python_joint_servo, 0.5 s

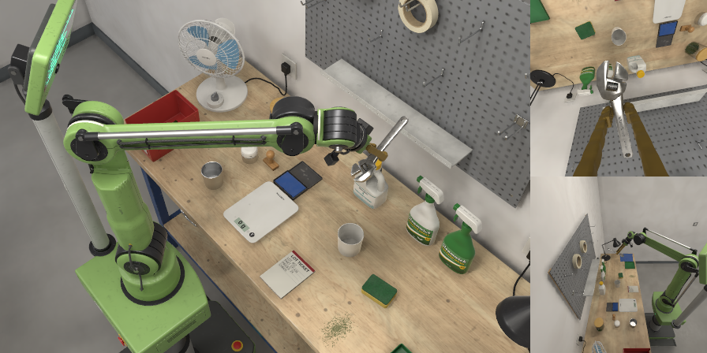R joints 44 -1 85 29 65 -53, 598 -378 554, 59 2 -81, -3 100 0, 21. Torso joints 299. Camera -218 -997 1760, 36 49 -79, 76 -64 -5
arm.servo_j([0.773, -0.023, 1.483, 0.499, 1.139, -0.918])
arm.gripper.move(0.021)
torso.move(0.299)

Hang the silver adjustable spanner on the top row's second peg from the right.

arm.servo_j([0.703, 0.077, 1.302, 0.571, 1.017, -0.881])
arm.gripper.move(0.000)
